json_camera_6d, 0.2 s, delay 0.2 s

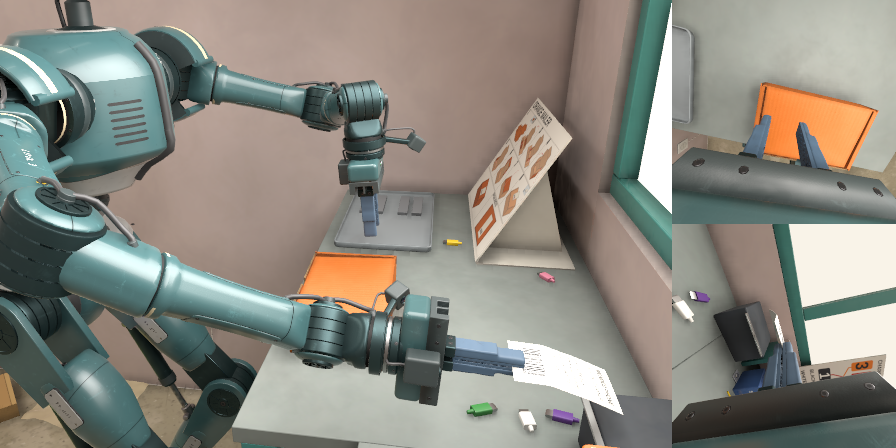R 189 149 628, 98 11 -15, 5 -92 -38, 0. L 61 0 995, 11 92 37, -15 38 -91, 36. Base. Camera 519, -1 -93 -37
{"right": {"position": [0.189, 0.149, 0.628], "rotation": [0.182, -0.364, 0.914, 0.049, -0.925, -0.378], "gripper": 0.000}, "left": {"position": [0.061, 0.000, 0.995], "rotation": [0.983, -0.041, -0.179, -0.150, 0.380, -0.913], "gripper": 0.036}, "base": [0.000, 0.000, 0.000]}

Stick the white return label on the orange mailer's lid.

{"right": {"position": [0.117, 0.122, 0.681], "rotation": [0.172, -0.364, 0.915, 0.050, -0.925, -0.377], "gripper": 0.000}, "left": {"position": [0.061, 0.000, 0.995], "rotation": [0.983, -0.042, -0.180, -0.150, 0.381, -0.912], "gripper": 0.036}, "base": [0.000, 0.000, 0.000]}
